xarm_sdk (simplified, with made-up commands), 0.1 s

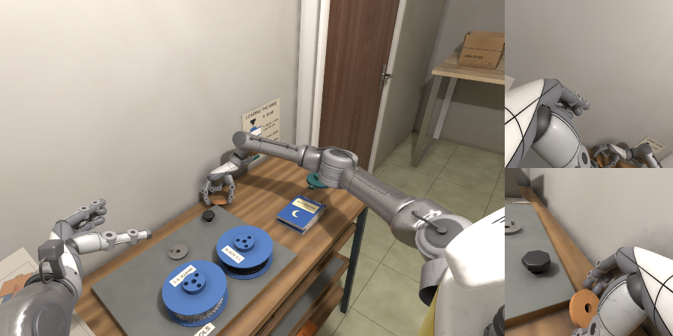R 764 -447 883, -11 38 -92, 88 47 9, 58, tips 13 14 134, 26 89 136, 7 87 135, -11 43 71. L 645 35 1234, -13 -96 -26, -99 13 0, 104, tips 9 10 133, 25 -112 135, 7 -113 135, -11 -113 131. Base. Camera 244 308 1599, 38 -75 -54, -90 -42 -4
right.set_servo_cartesian([764.2, -446.7, 883.2, 174.6, -22.6, 120.4])
right.set_gripper_position(473)
right.move_thumb(12.6, 14.1, 134.0)
right.move_index(25.6, 89.3, 135.7)
right.move_middle(6.8, 86.6, 135.4)
right.move_ring(-10.7, 43.3, 71.1)
left.set_servo_cartesian([645.2, 34.9, 1233.9, -179.6, -75.0, -97.9])
left.set_gripper_position(850)
left.move_thumb(8.8, 9.9, 133.1)
left.move_index(24.9, -112.5, 134.8)
left.move_middle(6.5, -112.5, 135.3)
left.move_ring(-11.4, -113.3, 131.3)
base.move(0.0, 0.0, 0.0)

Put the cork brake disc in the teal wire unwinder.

right.set_servo_cartesian([764.2, -446.8, 883.2, 174.6, -22.6, 120.3])
right.set_gripper_position(415)
right.move_thumb(13.6, 17.9, 134.0)
right.move_index(25.6, 84.8, 135.7)
right.move_middle(6.8, 81.8, 135.4)
right.move_ring(-10.7, 43.3, 70.4)
left.set_servo_cartesian([645.3, 35.0, 1233.9, -179.5, -75.1, -98.0])
base.move(-0.1, 0.0, 0.0)
